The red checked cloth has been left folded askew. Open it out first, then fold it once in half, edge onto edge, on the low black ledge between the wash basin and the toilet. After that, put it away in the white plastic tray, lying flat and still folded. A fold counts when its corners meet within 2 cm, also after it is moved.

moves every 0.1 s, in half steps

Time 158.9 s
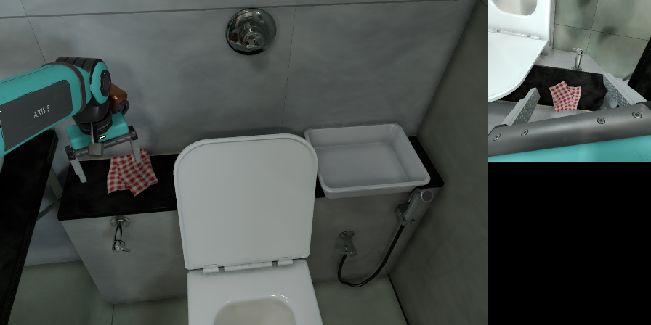C547 R431666396500600500412500452110

R500498498
R497506507500504500500
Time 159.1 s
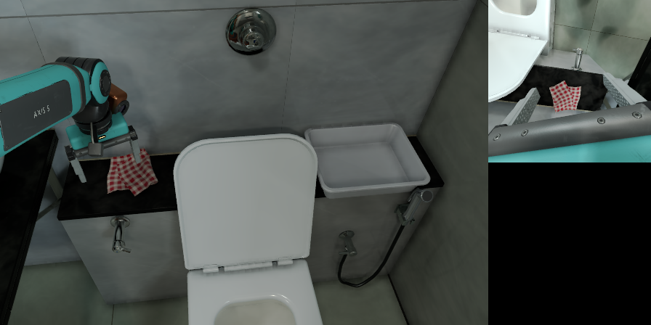C547 R431667396500600500412500452110

R491522522500512500500
R484544543500522500500
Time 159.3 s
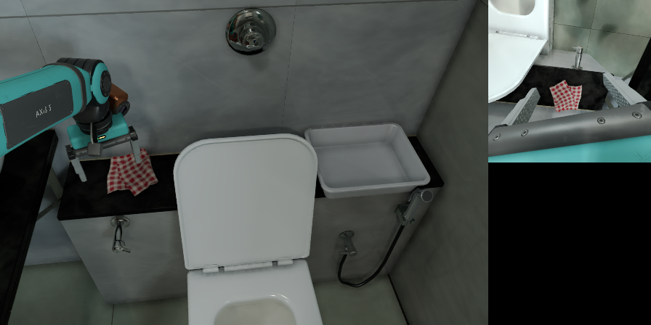C547 R430669399500600500410500456110

R479564562500530500500
R475576575500536500500
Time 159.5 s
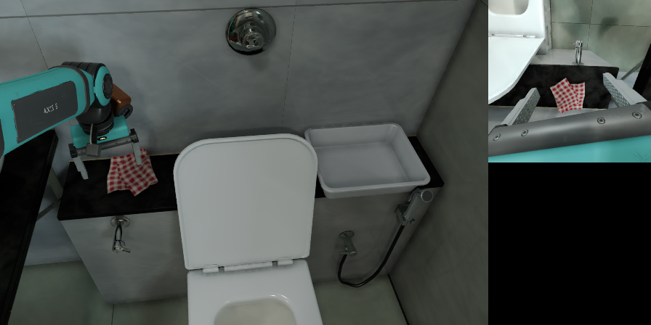C547 R429675405500600499406500465110

R474580579502538500500
R475574573502536500500
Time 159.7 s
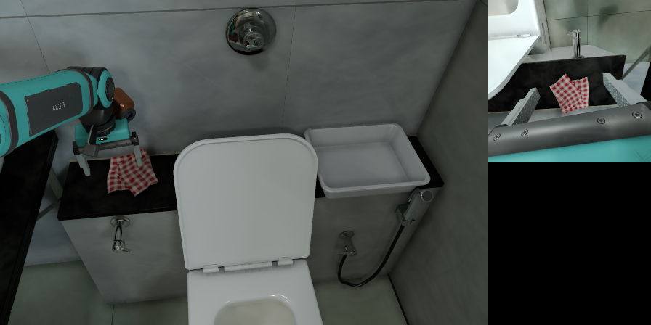C547 R426683412500600500403500476110

R479562560502530500500
R486540541502520500500
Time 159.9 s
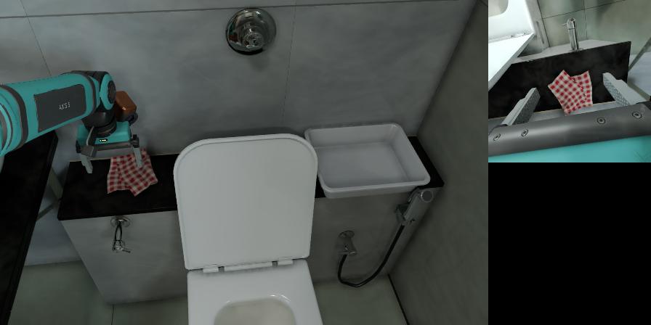C547 R424688417500600500401500485110

R493520519
R497502505500504500500
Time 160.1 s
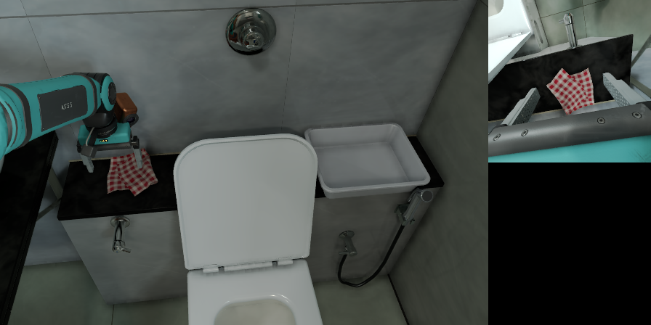C547 R424690419500600500401500488110

hold
hold
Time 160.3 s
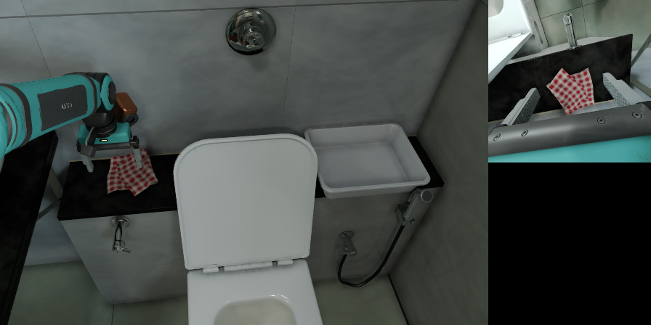C547 R424690419500600500401500488110

R500498498
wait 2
R499494496
hold
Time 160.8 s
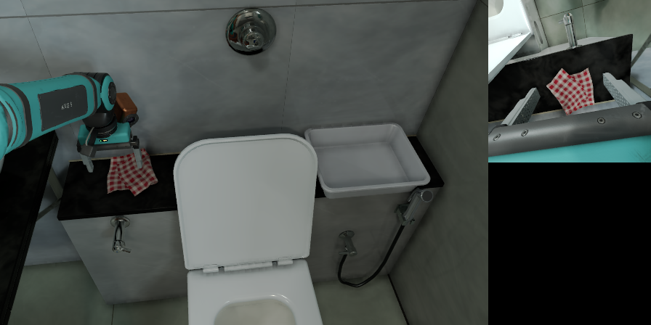C547 R424690419500600500401500488110

hold
hold
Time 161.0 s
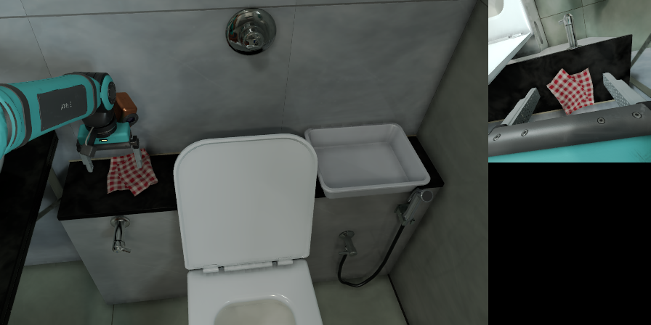C547 R424690419500600500401500488110

R500500498502498500460
R497510507504492501460
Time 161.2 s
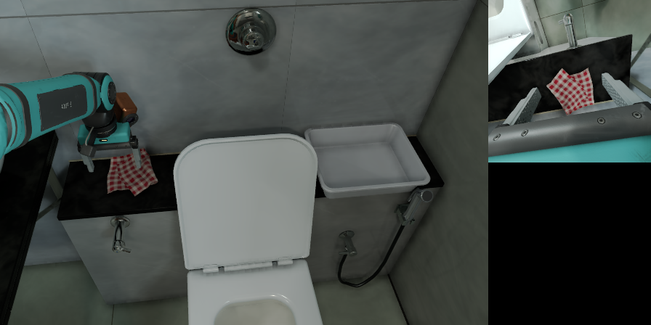C547 R424690419500600500401500488095

R494526515509484503460
R490544528511476504460
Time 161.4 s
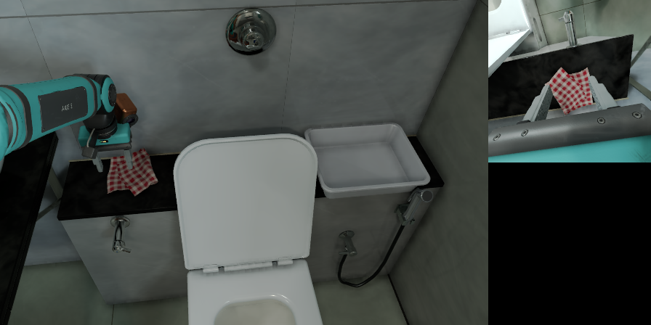C547 R423692420499600502401500484055

R489558536515468506471
R488566540517462505500
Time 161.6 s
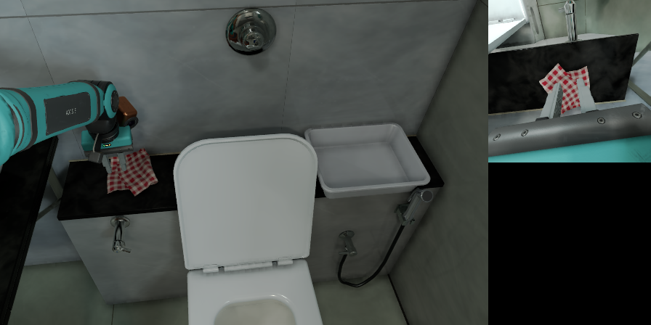C547 R422697423498600506403499475026

R488568542519460507500
R486568543519460507500
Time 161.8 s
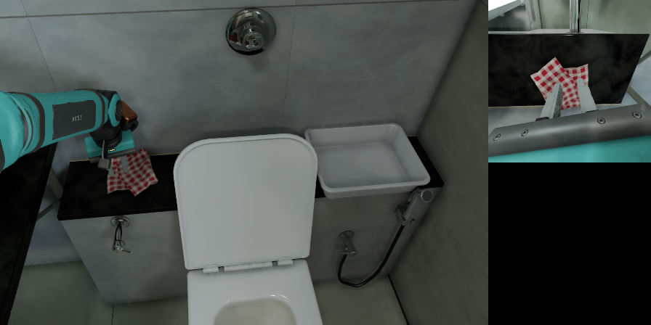C547 R421704427495599510407499463026

R488564540517464507500
R491552532515470506500
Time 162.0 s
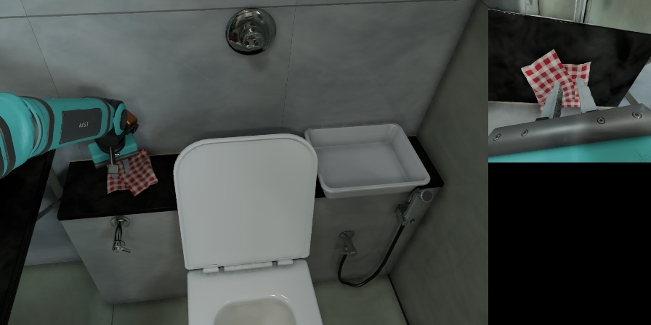C547 R420710431491598515412499452026

R495538521511478504500
R496532511506486501500
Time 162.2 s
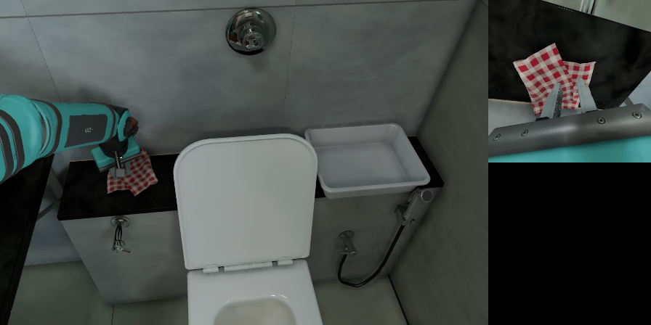C547 R420714434488598518416500445026

R497534507
R497536505502498500500
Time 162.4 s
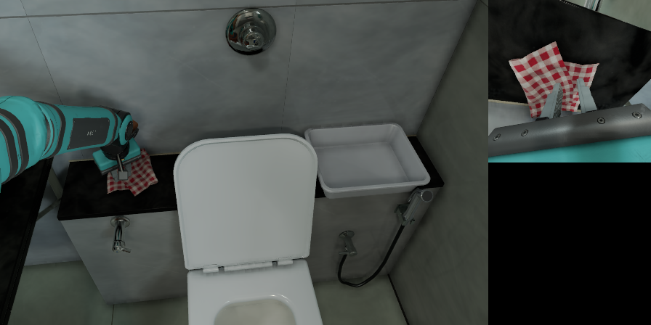C547 R419716434488598518418500443026

R498534500
R500522498
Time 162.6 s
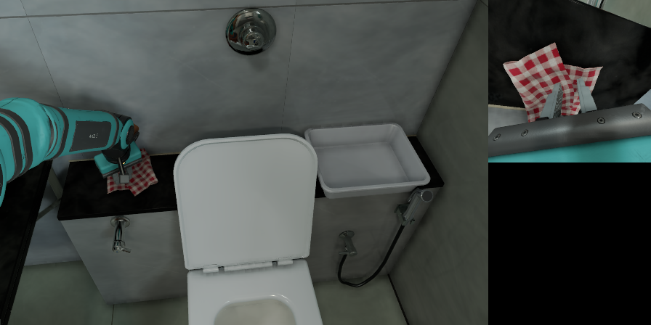C547 R419721435488598518418500443026

hold
hold
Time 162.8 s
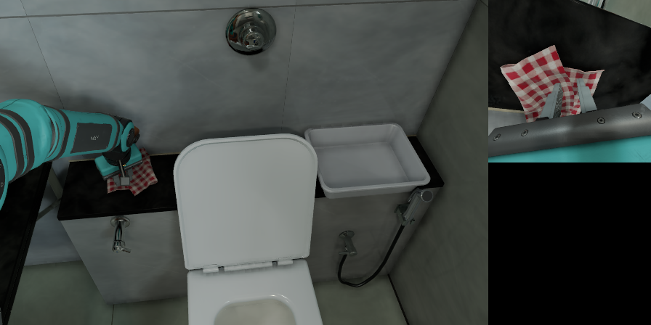C547 R419722435488597519418501443026

hold
R500500498500500500492
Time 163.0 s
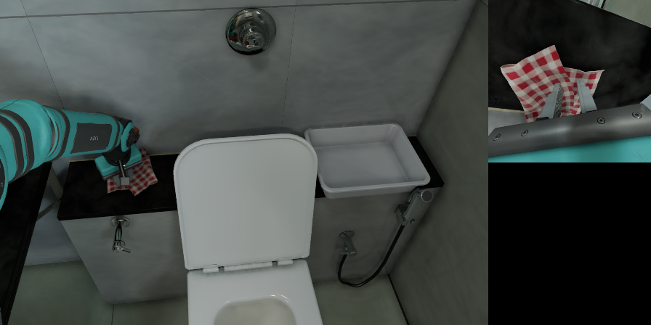C547 R419722435488597519418501443026

hold
R500500498500500500492
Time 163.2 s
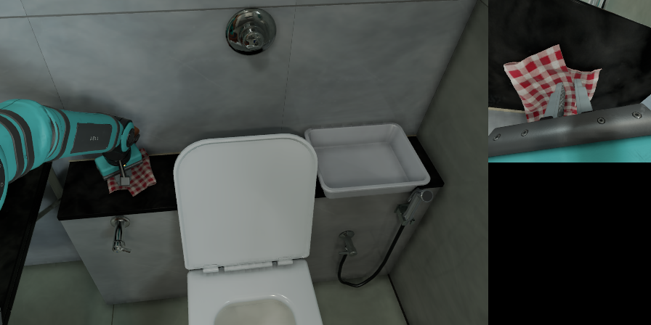C547 R419722435488597519418501443014

R500500498500500500492
R500500498500500500494
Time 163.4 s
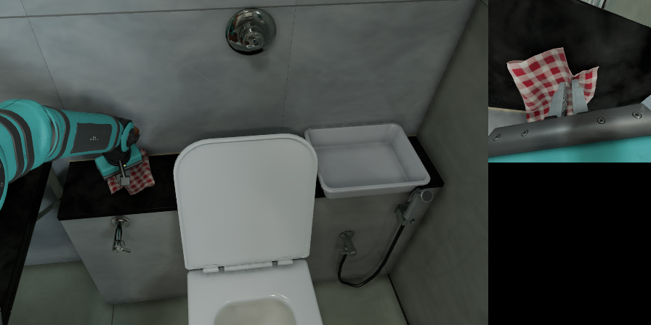C547 R419722435488597519418501443006

R500500498498502502496
R498500498498502502497
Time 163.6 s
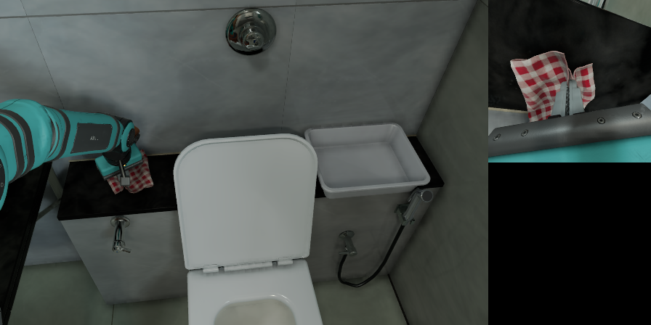C547 R419722435487597519418500443002

hold
R500500498500500500500
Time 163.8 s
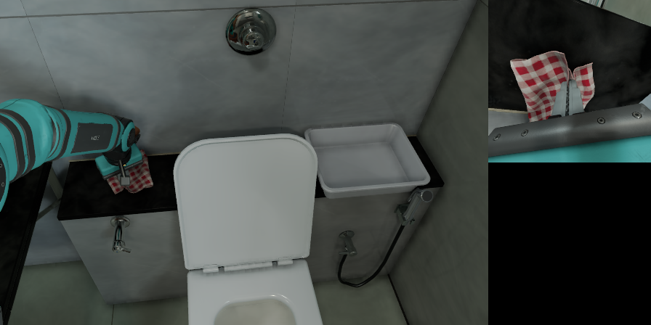C547 R419722435487597518418500443002

R500500498500500500497
R502494500
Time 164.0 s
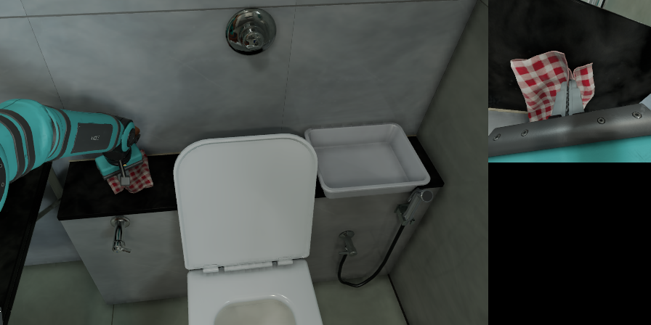C547 R419722435487597519418500443002

R506484501
R511472506
